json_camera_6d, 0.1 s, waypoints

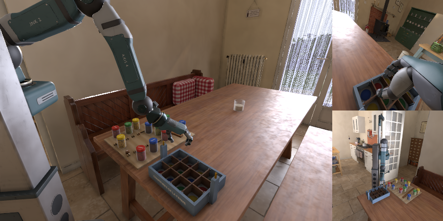R 57 133 731, 16 76 63, 95 5 -30, 50, tips 15 14 124, 24 79 126, 7 79 126. Base. Camera 1303, -2 -92 -39
{"arm": {"position": [0.057, 0.133, 0.731], "rotation": [0.260, -0.650, 0.714, 0.953, 0.051, -0.300], "gripper": 0.050, "thumb": [0.015, 0.014, 0.124], "index": [0.024, 0.079, 0.126], "middle": [0.007, 0.079, 0.126]}, "base": [0.000, 0.000, 0.000]}

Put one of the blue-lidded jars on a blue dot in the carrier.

{"arm": {"position": [0.040, 0.123, 0.756], "rotation": [0.185, -0.630, 0.754, 0.975, 0.024, -0.219], "gripper": 0.050, "thumb": [0.015, 0.014, 0.124], "index": [0.024, 0.079, 0.126], "middle": [0.007, 0.079, 0.126]}, "base": [0.000, 0.000, 0.000]}
